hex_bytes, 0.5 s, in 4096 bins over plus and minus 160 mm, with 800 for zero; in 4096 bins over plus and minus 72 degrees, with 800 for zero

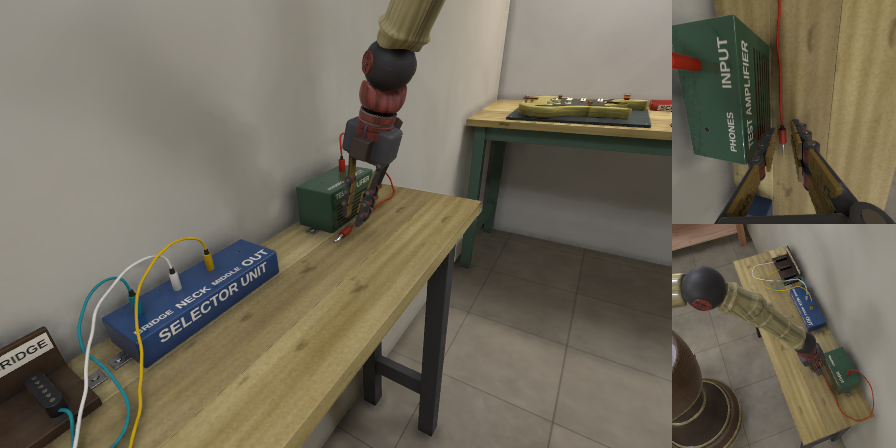R 21 308 665, -22 97 14, 82 26 -51, 23. Base. Camera 360, -3 45 89, 100 6 0

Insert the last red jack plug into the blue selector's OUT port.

7E47ED80E81B80C7F8D38800800800
